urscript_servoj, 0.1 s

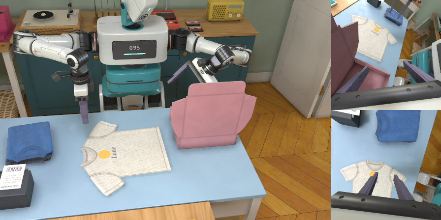R joints 120 45 -104 97 -69 95 -42, 461 -229 923, 1 0 -100, -100 -3 -1, 58. L joints 85 57 -59 100 125 -94 -3, 407 167 960, -14 -60 -78, -78 -42 47, 128. Torso joints 211. Base. Camera 1535 -118 1788, -77 15 -62, 16 99 4
servoj([2.0967, 0.7838, -1.8196, 1.6890, -1.1973, 1.6548, -0.7248]) # right
rq_move(140) # right
servoj([1.4808, 0.9952, -1.0370, 1.7532, 2.1763, -1.6408, -0.0451]) # left
rq_move(0) # left
set_torso([0.211])
set_base([0.000, 0.000, 0.0000])

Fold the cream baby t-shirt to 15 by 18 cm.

servoj([2.1035, 0.7831, -1.8262, 1.6878, -1.1923, 1.6526, -0.7269]) # right
servoj([1.6501, 0.8898, -1.1833, 1.7443, 2.1983, -1.6319, -0.1011]) # left
set_torso([0.209])
